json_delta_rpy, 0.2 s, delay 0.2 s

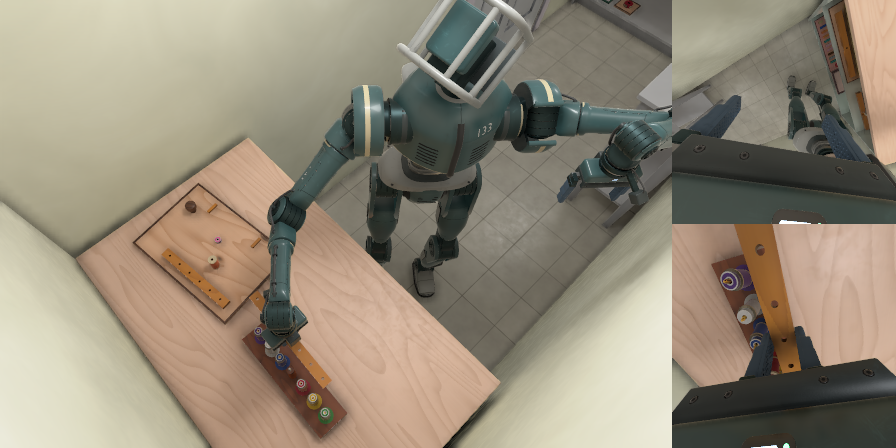R 509 -433 131, -1 1 -100, -63 78 1, 30. L 289 279 455, 0 0 -100, 0 -100 0, 110. Base. Camera 828 -302 1421, -45 0 -89, 3 100 -1

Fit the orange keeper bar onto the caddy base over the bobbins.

{"right": {"position": {"x": 15.3, "y": 7.7, "z": 2.8}, "grip": 0.22}}
